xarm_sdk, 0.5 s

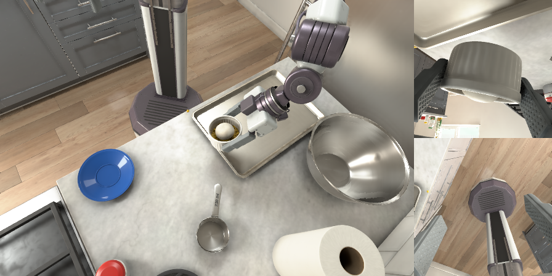R 476 -10 1265, 0 0 -100, 0 -100 0, 104. L 575 357 1032, 20 -56 -80, 98 16 13, 88. Camera 875 312 1557, -46 0 -89, -16 98 8
right.set_servo_cartesian([476.0, -10.0, 1264.7, 179.9, 0.2, 0.0])
right.set_gripper_position(850)
left.set_servo_cartesian([575.4, 356.9, 1032.0, 170.9, 35.6, 94.0])
left.set_gripper_position(716)

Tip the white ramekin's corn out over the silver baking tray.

right.set_servo_cartesian([475.5, -10.0, 1264.8, 179.8, 0.1, 0.1])
left.set_servo_cartesian([539.5, 450.7, 1018.5, 162.2, 18.2, 98.3])
left.set_gripper_position(640)
